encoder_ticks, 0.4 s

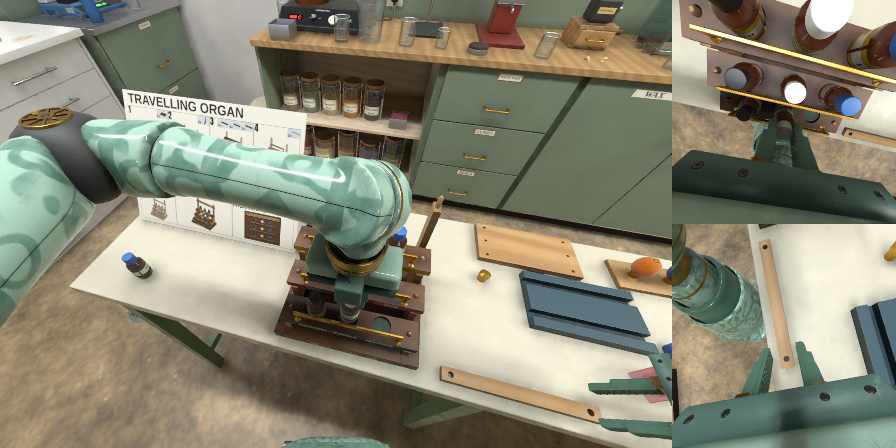R joints 51 118 -90 133 128 -39 -80, 219 -390 56, 11 46 -88, 97 -24 0, 33. L joints 98 9 -92 115 121 -107 127, 348 -23 134, 0 0 -100, -23 -97 0, 19. Torso joints 268. Base. Head 0 50. Camera 173 0 518, 64 0 -77, 0 -100 0
2627,3387,1028,3557,3501,1609,1140,33,3167,2152,996,3356,3421,831,3492,19,268,0,0,2048,2048,2616

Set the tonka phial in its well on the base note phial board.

2627,3386,1028,3556,3500,1610,1140,33,3131,2152,989,3351,3383,827,3490,0,268,0,0,2048,2048,2616
